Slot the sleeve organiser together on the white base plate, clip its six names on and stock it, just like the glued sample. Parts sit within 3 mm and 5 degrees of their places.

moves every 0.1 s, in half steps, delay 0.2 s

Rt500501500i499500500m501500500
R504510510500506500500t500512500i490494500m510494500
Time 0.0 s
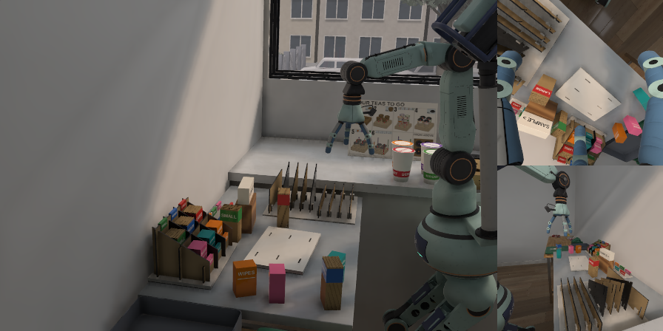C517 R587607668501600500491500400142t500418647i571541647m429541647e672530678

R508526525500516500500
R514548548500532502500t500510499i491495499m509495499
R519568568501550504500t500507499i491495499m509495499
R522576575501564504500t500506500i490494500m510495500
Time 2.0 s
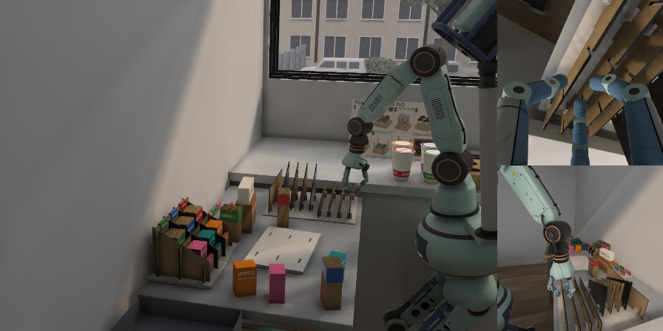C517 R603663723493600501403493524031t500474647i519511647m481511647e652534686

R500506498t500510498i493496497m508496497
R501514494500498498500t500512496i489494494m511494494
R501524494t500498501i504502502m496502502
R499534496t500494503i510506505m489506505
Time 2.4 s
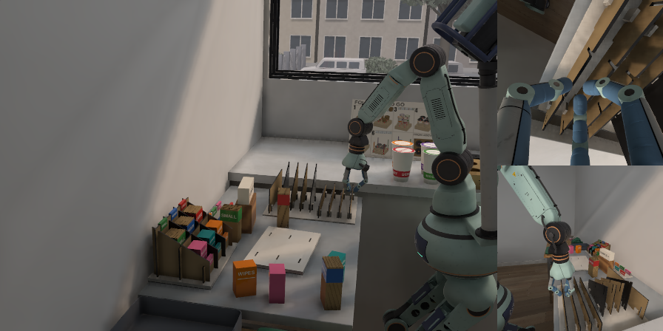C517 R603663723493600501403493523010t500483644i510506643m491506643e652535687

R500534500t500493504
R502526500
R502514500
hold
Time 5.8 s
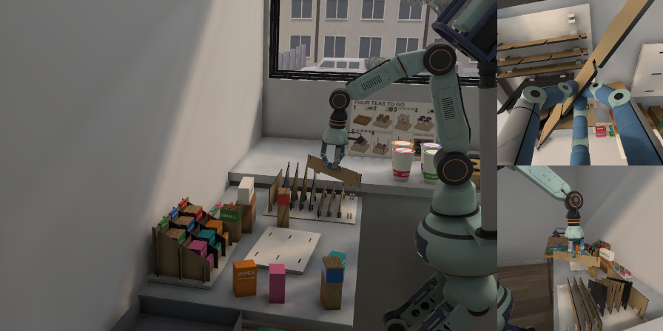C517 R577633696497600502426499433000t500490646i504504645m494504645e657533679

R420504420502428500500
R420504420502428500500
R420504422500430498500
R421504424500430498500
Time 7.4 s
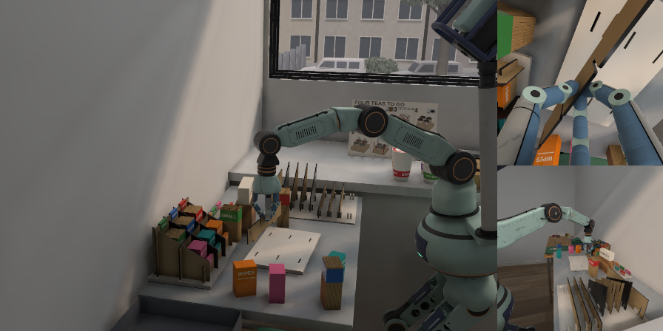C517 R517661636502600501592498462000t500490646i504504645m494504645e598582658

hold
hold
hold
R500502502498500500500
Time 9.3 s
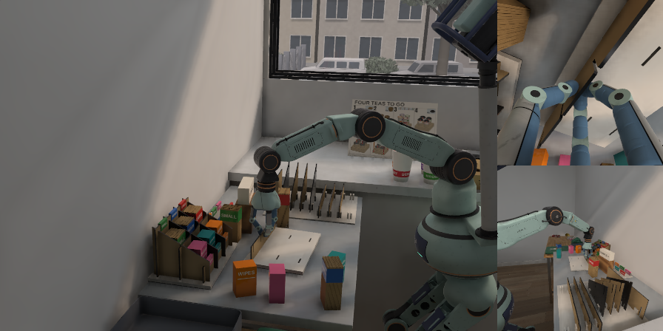C517 R516672636500600500595500470000t500489646i505504645m494504645e597585658

Rt500494499i508504500m494503500
Rt500494500m494503501
Rt500498500i506503501m495503501
Rm497502501
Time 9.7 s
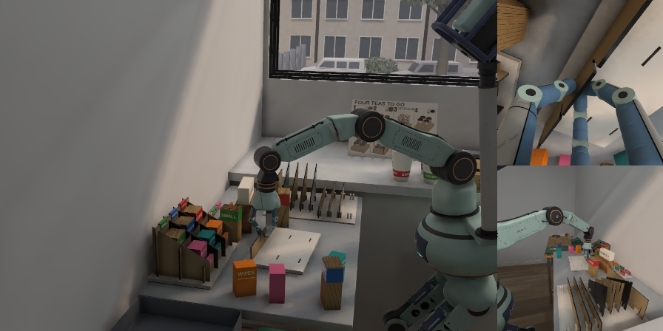C517 R516672636500600500595500470007t500485647i508506646m491505645e597585658

R500496500t500499500i504502500m496502500
R500476500t500498500
R502450502500504500500i503501500m497501500
R510418511500524500500
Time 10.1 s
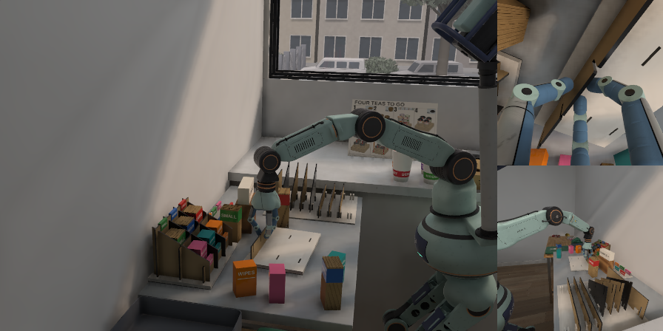C517 R516672636500600500595500470019t500482646i514509646m486509646e597584658

R520396521500546500500
R540410544500558500500
R557436564500566500500
R564470573500568500500
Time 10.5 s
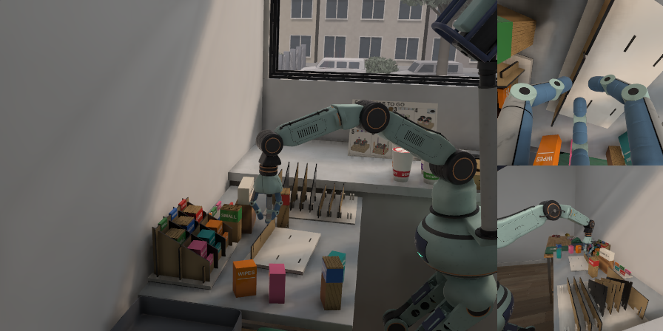C517 R518656639500600500589500454024t500480646i518510646m482510646e601576660

R565492575500568500500
R562506571500566500500
R562510569500568500500
R560510567498568500500
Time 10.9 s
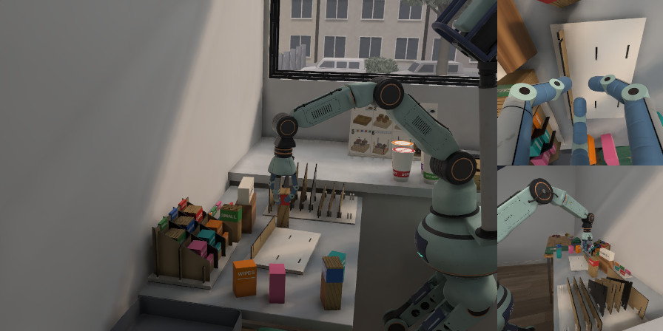C517 R531648653498600500556501417024t500480646i518510646m482510646e614558668

R557508564498568500500
R555508562498566500500
R555510562500568500500
R555508562500568500500
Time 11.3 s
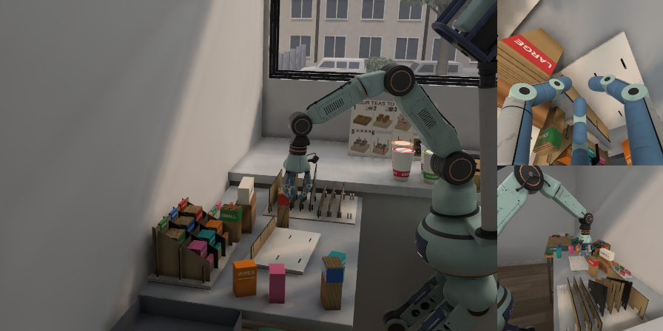C517 R544650668497600500509500400024t500480646i518510646m482510646e624549674

R555508562498568500500
R557508564498568500500
R557510564498566500500
R557510564498566500500
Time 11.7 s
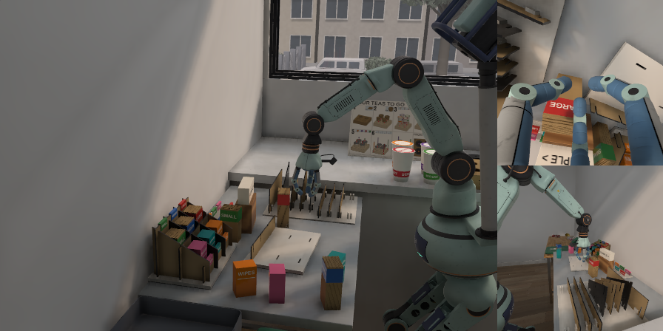C517 R556651681496600500459499409024t500480646i518510646m482510646e632543679

R557510566498568500500
R560508567498566502500
R562510569498566502500
R564510573496566501500
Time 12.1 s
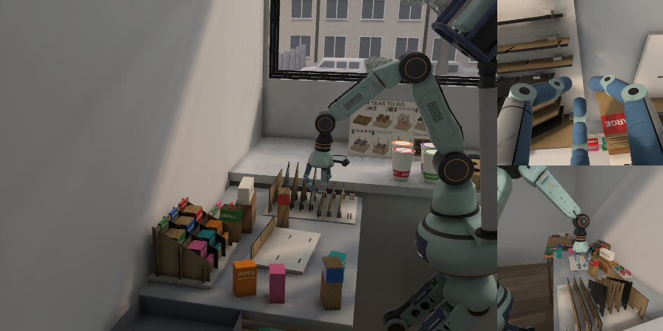C517 R568654695495600500420497441024t500480646i518510646m482510646e640539682

R569512578496566501500
R575514585498566500500
R572516582498560500500
R552526560498544500500
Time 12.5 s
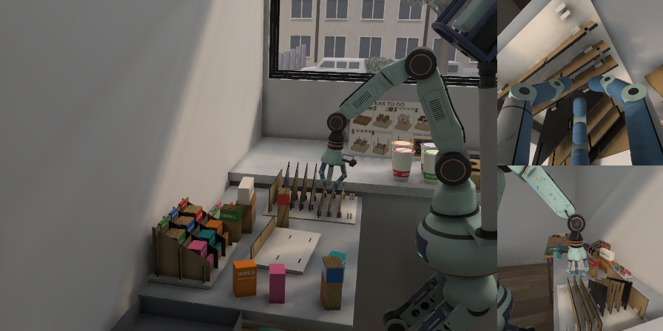C517 R583656711494600500401494487024t500480646i518510646m482510646e647536685

R527534532500526500500
R510524513502512500500
hold
hold
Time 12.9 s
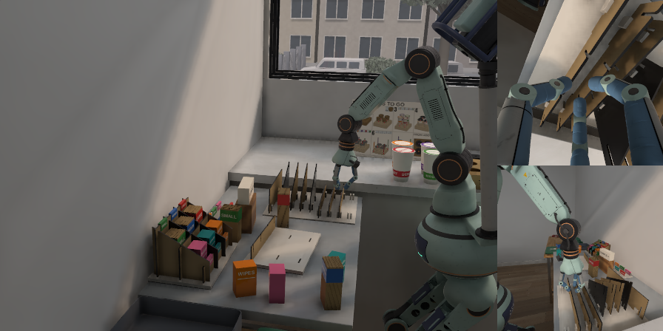C517 R594661724493600500403493521024t500480646i518510646m482510646e648536688

hold
R500512500500500498500
R500524498
R498532498
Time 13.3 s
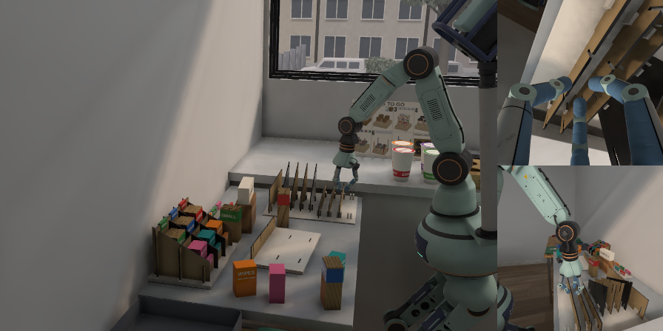C517 R594662725494600501403493523024t500480646i518510646m482510646e647536689

R500536500
R502532500
R502520500
R500510500
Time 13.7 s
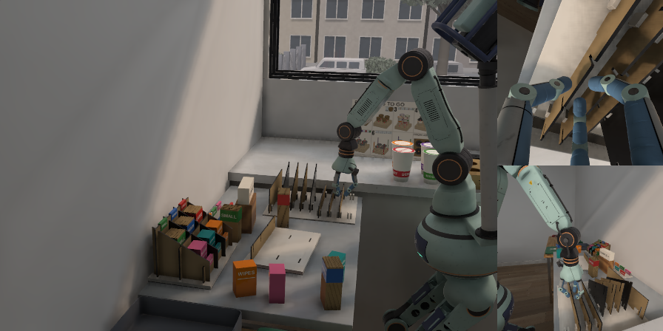C517 R594669724494600501403494523024t500480646i518510646m482510646e643539691

hold
R500500500
hold
Rt500504500i496498500m504498500
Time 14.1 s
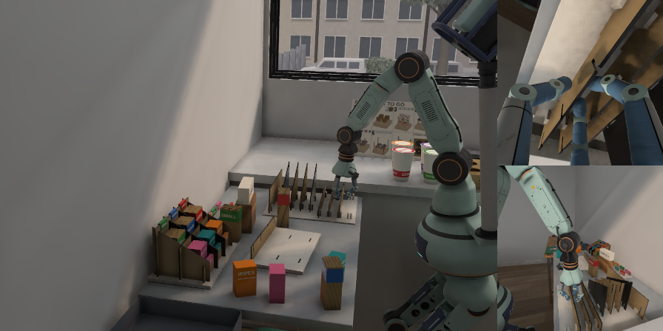C517 R594671724494600501403494523024t500480646i518510646m482510646e641540692

hold
Rt500504500i496498500m504498500
Rt500504500i496497500m504498500
Rt500504500i496498500m504498500
Rt500504500i496497500m504498500
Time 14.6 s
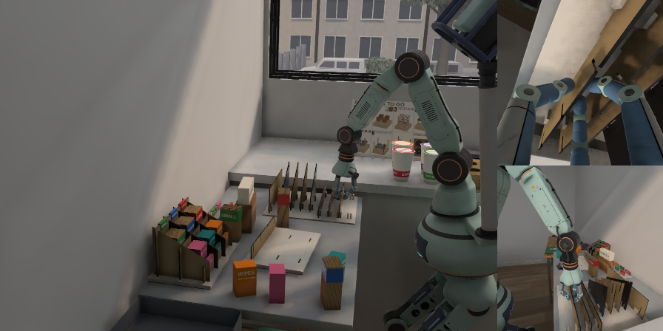C517 R594671724494600501403494523016t500484646i514508646m486508646e641540692

Rt500504500i496497500m504498500
Rt500505500i496497500m504498500
Rt500499500i495497500m504497500
Ri495497500m499500500
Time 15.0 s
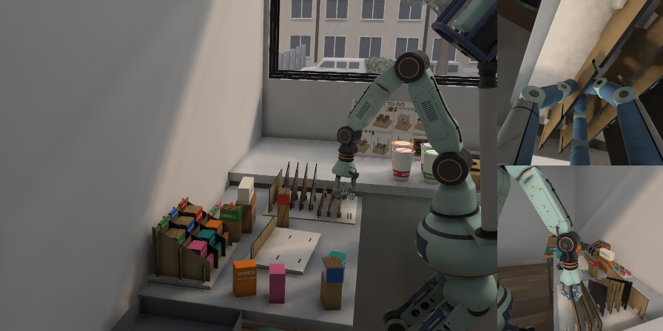C517 R594671724494600501403494523007t500488647i510506647m490506647e641540692

Rt500506498i495496497m505496497
Rt500516493i485491489m516491490
Rt500523487i476486479m525485481
Rt500524484i474483476m527484477
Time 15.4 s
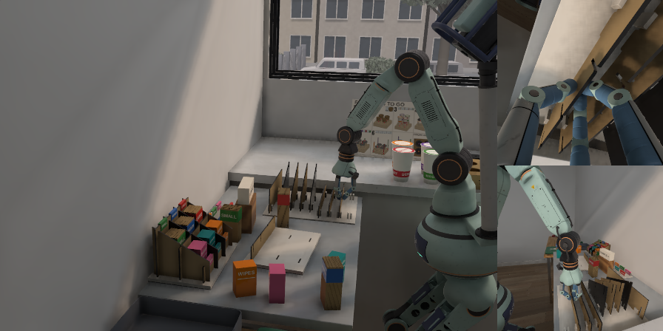C517 R594671724494600501403494523003t500488647i506504647m492505646e641540692

R500498500t500524485
R500488500
R500476500m525484478
R500462500
R498450498
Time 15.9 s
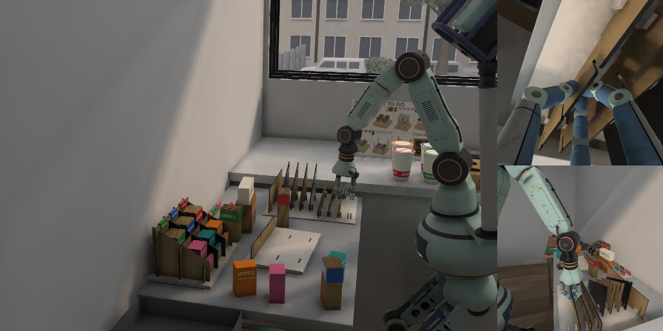C517 R595671724494600501403494523000t500490646i505504646m495504645e642539692

R487428482500502500500i475484478
R474416462
R454440430500502498500
R434474405498502498500
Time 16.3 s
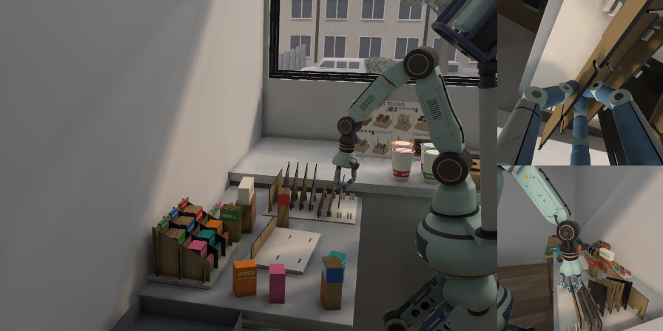C517 R593659723494600501403494523000t500490646i505504646m495504645e649536687

R426494394498502498500
R426502392498502498500
R428504392498502498500
R426504390498504498500
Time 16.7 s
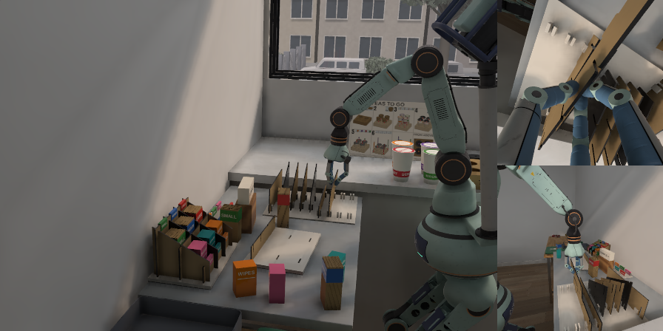C517 R581651705496600502403495525000t500490646i505504646m495504645e650535682

R424504391
R426506392498502500500
R426506392496502501500
R426504392498504498500
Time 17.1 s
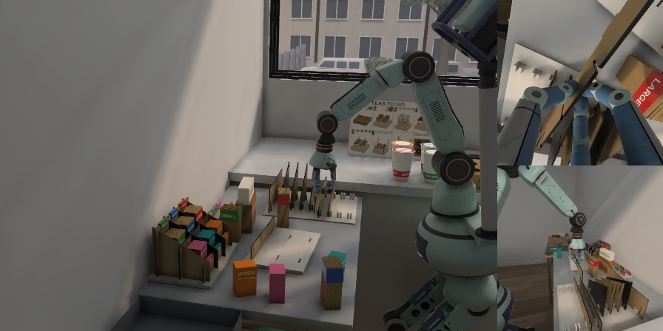C517 R567651685497600502404497527000t500490646i505504646m495504645e639539678

R426504392498504498500
R426506390
R428506394498502500500
R431510398498502498500
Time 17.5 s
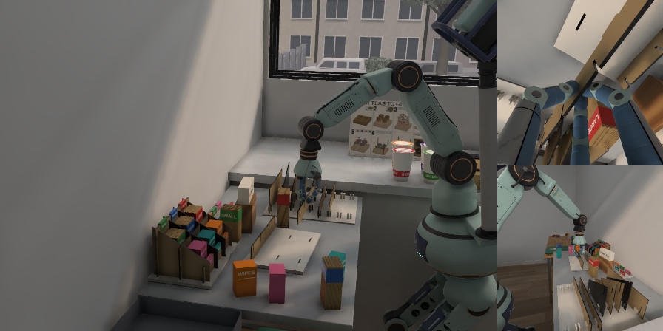C517 R549652659499600501404498530000t500490646i505504646m495504645e626547671

R437536409498502498500
R450562427498502500500
R469566456
R487552484
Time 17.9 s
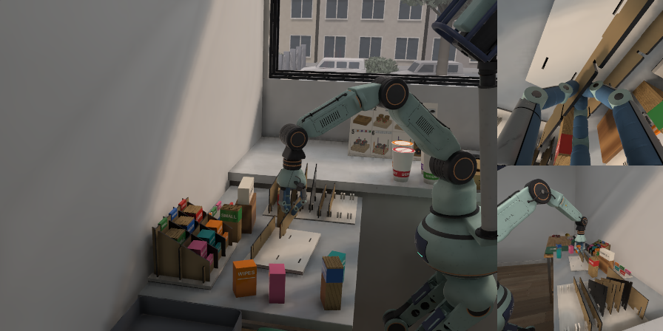C517 R535656637500600501405500531000t500490646i505504646m495504645e612561660

R498528500
R500510502
hold
R500500500
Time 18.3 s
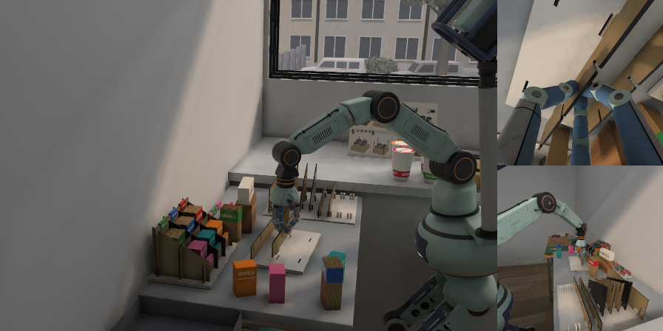C517 R531666631500600500405500532000t500490646i505504646m495504645e606569657

hold
R502504500
R502510500500498498500
R502512500
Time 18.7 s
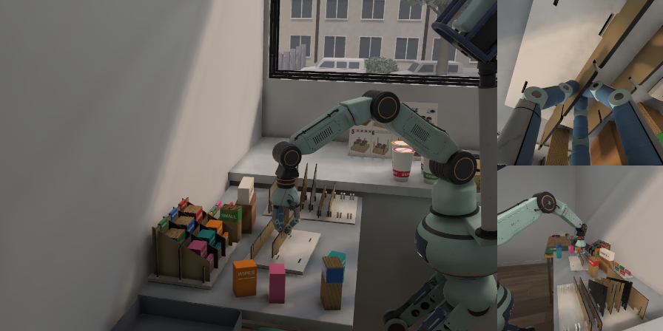C517 R531667631500600500405500531000t500490646i505504646m495504645e607569657

R500512500
R500510500
R500510500
R500512500
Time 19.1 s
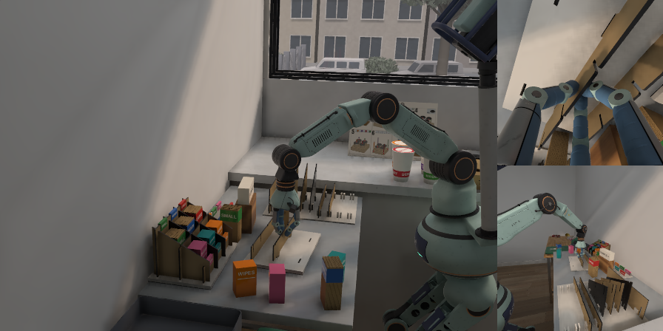C517 R531669631500600500405500531000t500490646i505504646m495504645e606570656

R500512500
R500510500
R500506500
hold
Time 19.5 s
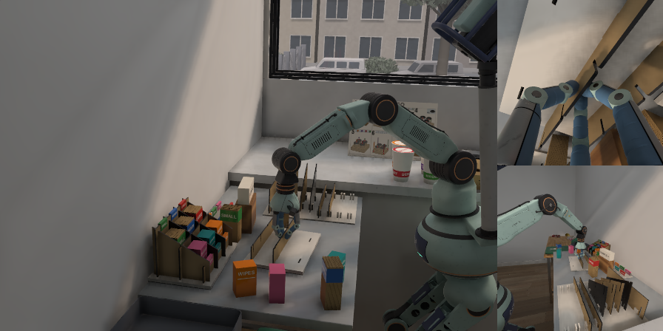C517 R531672631501600500405500531000t500490646i505504646m495504645e605571656

R500502500
hold
Rt500521487i477485480m523486481
Rt500510495i489493493m511493493
R500500500t500499500i501500500m499500500
Rt500497500i502501500m498501500
Rt500496500i504502500m496502500
Rt500493499i508504500m493503500
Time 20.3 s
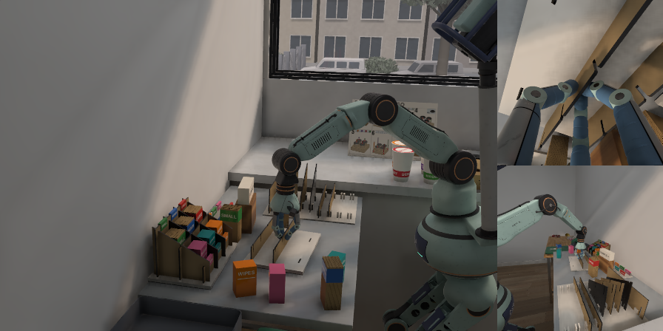C517 R531672631500600500405500531001t500489647i505505646m494505646e605571656

Rt500493499
Rt500497500m495502501
Ri503501501m497501501
Rt500499500i504501500m496502500
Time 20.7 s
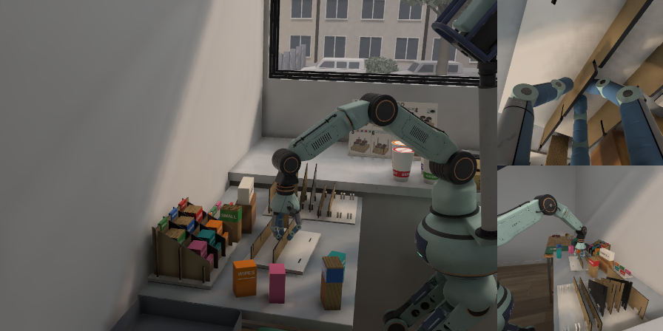C517 R531672631500600500405500531015t500482646i512508646m488508646e605571656

R500482500t500498500
R500460502
R511442520
R528438548
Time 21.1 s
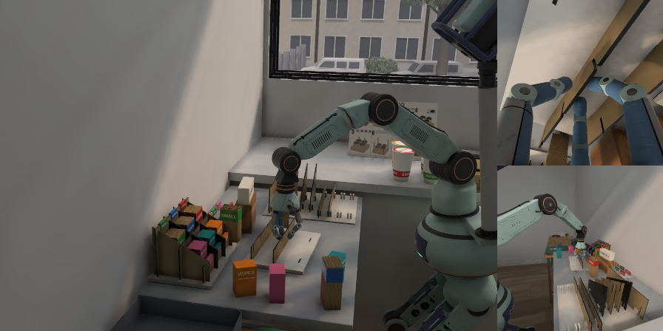C517 R531670631500600500405500531023t500480646i517510646m483510646e605571656

R545456580500498500500
R557482600
R563500611502498500500
R563504613502496500500
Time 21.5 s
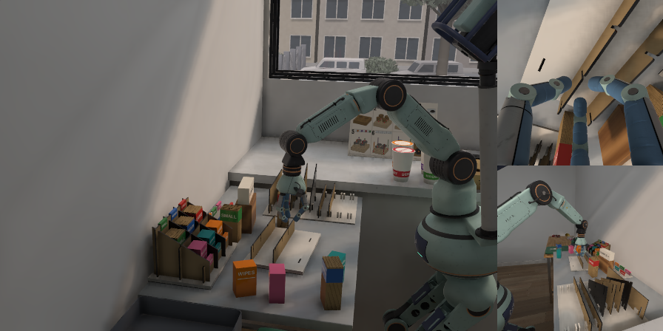C517 R536660641500600500405500530024t500479646i517510646m483510646e612560662

R563504611
R563504611502498498500
R565506611502496498500
R563506611
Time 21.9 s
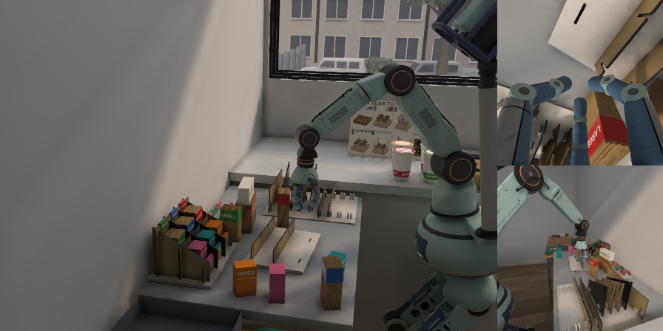C517 R552660668500600500404500528024t500479646i517510646m483510646e623549673

R562504609502498500500
R563504613502498500500
R563504611502496500500
R563504613
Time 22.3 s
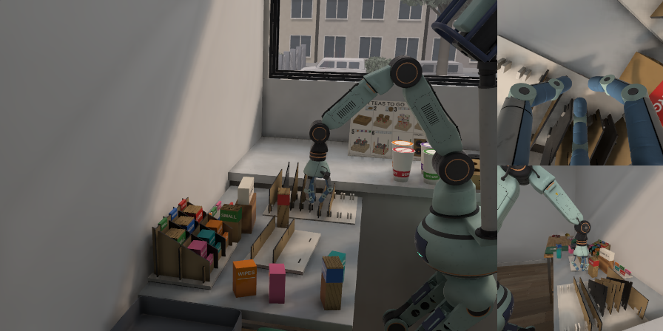C517 R566661692500600500403500526024t500479646i517510646m483510646e632543681

R562504609
R558504606502498498500
R548504585
R532502560
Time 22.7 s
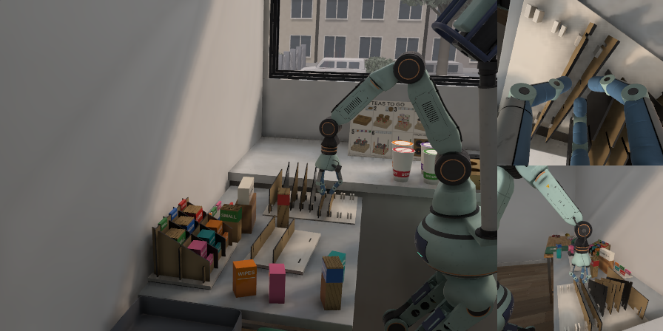C517 R579662716499600500403499524024t500479646i517510646m483510646e638541688

R517500532
R506500511
hold
hold
